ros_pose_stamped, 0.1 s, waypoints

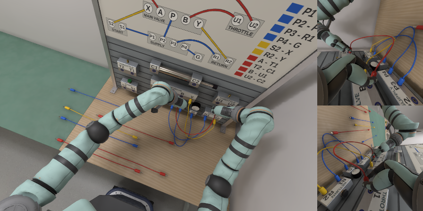R 675 -242 236, 57 -4 -82, -1 100 -5, 3, tips 13 29 105, 13 50 106, 6 38 54. L 673 -73 191, 57 4 -82, 0 100 5, 3, tips 12 -28 104, 13 -50 105, 5 -37 54. Base. Camera 265 -37 809, 50 8 -86, 33 -94 11
right_pose: {position: {x: 0.6746, y: -0.2424, z: 0.2363}, orientation: {x: -0.010, y: 0.954, z: -0.023, w: 0.298}}
right_gripper: {position: 0.0026}
right_thumb: {thumb_x: 0.0134, thumb_y: 0.0288, thumb_z: 0.1046}
right_index: {index_x: 0.0133, index_y: 0.0503, index_z: 0.1059}
right_middle: {middle_x: 0.0057, middle_y: 0.0376, middle_z: 0.0538}
left_pose: {position: {x: 0.6729, y: -0.0725, z: 0.1911}, orientation: {x: 0.006, y: 0.954, z: 0.024, w: 0.298}}
left_gripper: {position: 0.0030}
left_thumb: {thumb_x: 0.0118, thumb_y: -0.0282, thumb_z: 0.1043}
left_index: {index_x: 0.0131, index_y: -0.0504, index_z: 0.1051}
left_middle: {middle_x: 0.0052, middle_y: -0.0373, middle_z: 0.0538}
base: {forward: 0.0000, left: 0.0000, turn_left: 0.000}

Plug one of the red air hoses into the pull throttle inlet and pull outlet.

right_pose: {position: {x: 0.6746, y: -0.2432, z: 0.2363}, orientation: {x: -0.006, y: 0.953, z: -0.022, w: 0.301}}
right_gripper: {position: 0.0000}
right_thumb: {thumb_x: 0.0144, thumb_y: 0.0366, thumb_z: 0.1023}
right_index: {index_x: 0.0137, index_y: 0.0432, index_z: 0.1040}
right_middle: {middle_x: 0.0058, middle_y: 0.0376, middle_z: 0.0539}
left_pose: {position: {x: 0.6729, y: -0.0726, z: 0.1912}, orientation: {x: 0.001, y: 0.955, z: 0.022, w: 0.297}}
left_gripper: {position: 0.0009}
left_thumb: {thumb_x: 0.0126, thumb_y: -0.0332, thumb_z: 0.1030}
left_index: {index_x: 0.0133, index_y: -0.0452, index_z: 0.1043}
left_middle: {middle_x: 0.0058, middle_y: -0.0374, middle_z: 0.0542}
base: {forward: 0.0008, left: -0.0002, turn_left: 0.000}
